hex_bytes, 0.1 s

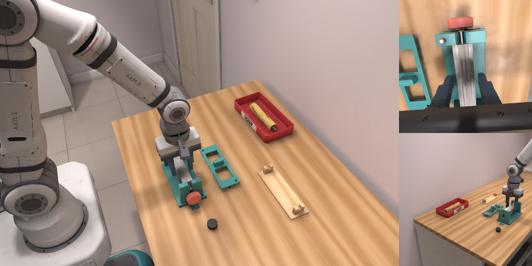R -94 679 599, 0 100 1, -93 0 -37, 40. Base. Camera 750, -4 68 74, 100 7 0

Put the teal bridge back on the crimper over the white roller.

7FD7DB70C7FA80088E9A3800800800
